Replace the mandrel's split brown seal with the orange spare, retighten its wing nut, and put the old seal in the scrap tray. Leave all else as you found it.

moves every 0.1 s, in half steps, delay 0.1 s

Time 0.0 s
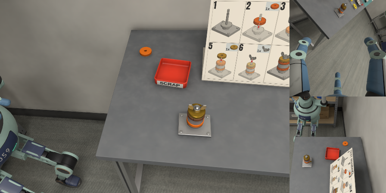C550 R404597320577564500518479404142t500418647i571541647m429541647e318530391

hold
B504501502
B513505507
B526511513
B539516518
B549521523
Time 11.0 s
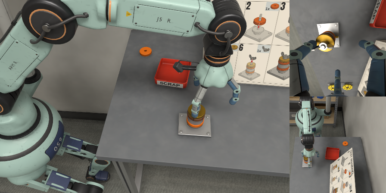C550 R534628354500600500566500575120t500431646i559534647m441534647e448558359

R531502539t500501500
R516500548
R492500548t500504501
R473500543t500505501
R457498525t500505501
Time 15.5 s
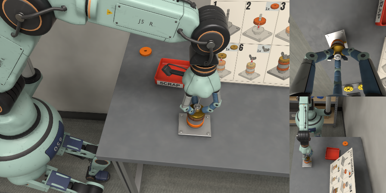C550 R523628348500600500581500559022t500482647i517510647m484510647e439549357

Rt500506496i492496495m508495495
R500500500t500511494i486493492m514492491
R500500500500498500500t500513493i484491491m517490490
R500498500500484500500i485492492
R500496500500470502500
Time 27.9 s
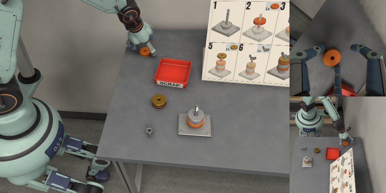C550 R486648444519591537598480500076t500453646i540523646m461522646e422537381

R502506502t500512500i490494500m510494500
R502502502i490494500
R502502502502500498500t500511500i491495500m509494500
Rt500501499i497498499m503498499
R500500500t500504499i494497498m507495498
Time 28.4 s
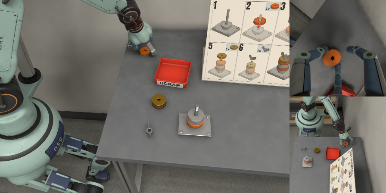C550 R486648444519591537598480500055t500464647i529517646m468519647e422537381

Rt500508498i491495497m511491496
hold
R500498500t500511498i492496498m511490497
R500494500t500512498m510489497
R502488494500502500500t500511497m509488497
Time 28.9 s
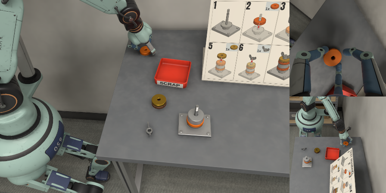C550 R486648444519591538598479500046t500464646i520511643m472520646e422537381

R509472466498512502500m509487496
R516458435498522504500
R519454415498528504500
R523460407498530504500m509485496
R527466403498530502500
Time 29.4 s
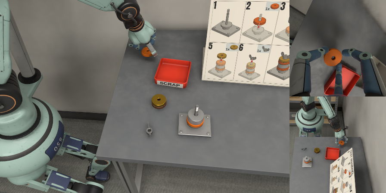C550 R490639430523591533597481484044t500465646i518511643m472521646e416533374

R529468403496532502500
R529470403496530502500
R529470401498530500500
R529472401498530500500
R531476401498530500500m508485496
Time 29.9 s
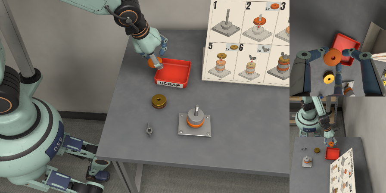C550 R497630403530592525589482458045t500465646i518511643m471520646e409529366

R533476401498530498500
R533476401498528498500
R531478401498526498500
R533480399498526496500
R531482401498522496500
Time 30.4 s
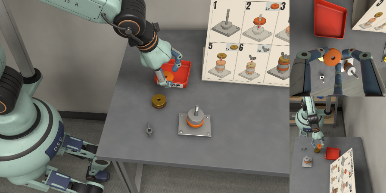C550 R506624376537592516575481436045t500464646i518511643m471519646e406528362

R533480401498520498500
R533480403498516498500
R529484407500512498500
R522492427500508498500
R516500451
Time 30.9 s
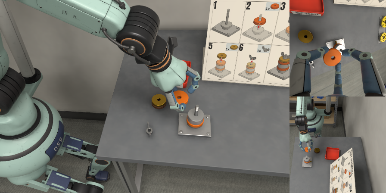C550 R514619350540591511564480426045t500464646i518511643m471519646e410530359

R509502476498502498500
R504502492
Rm508485496
R500500500
hold
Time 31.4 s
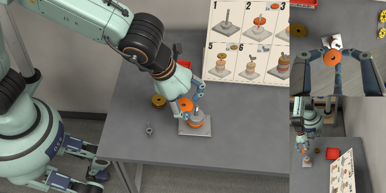C550 R516619346541591510563479425045t500464646i518511643m470519646e412531357

hold
hold
R514502504
R528502507
R536504511500500502500
R538504511
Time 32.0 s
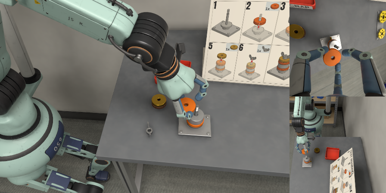C550 R519619346541591509563479425045t500464646i518511643m470518647e415532357

R532502509
R522502505502500500500
R510508504
R504516502
R500520500
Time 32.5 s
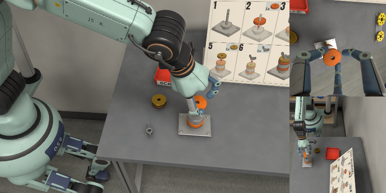C550 R526621348540591510563481425045t500464646i518511643m470518647e421535357

R500526500
R500536500
R498540500
R498536500
R498526500
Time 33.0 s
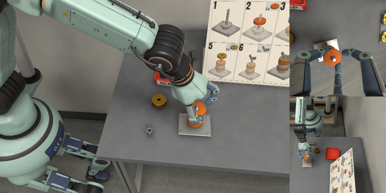C550 R526629348540591510563481425045t500464646i518511643m470518647e424537356

R498514502
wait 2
R500500500t500508498m507489497
Rt500503499m502496499
Rt500499500i501501500m499501500
R500494500t500497500i503502500m497501500
